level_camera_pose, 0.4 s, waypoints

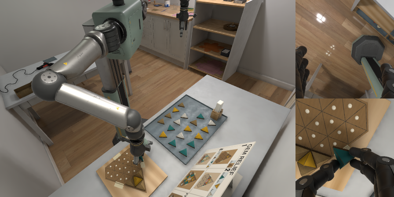R -86 727 361, 1 100 1, 36 -1 93, 17, tips 0 -18 145, 23 17 146, 0 17 147, -23 89 140. L 246 459 1272, 0 100 0, -26 0 -96, 126, tips 0 76 145, 23 -74 147, 0 -74 147, -23 -74 147. Base. Camera 1653, -5 68 73, 100 7 0
R478682340501600501536499593017t500500500i500500500m500500500r500500500 L562615568500600500474500404126t500500500i500500500m500500500r500500500 B500500500

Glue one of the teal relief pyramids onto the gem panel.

R475685336500600500542500591002t500505498i500496499m500495499
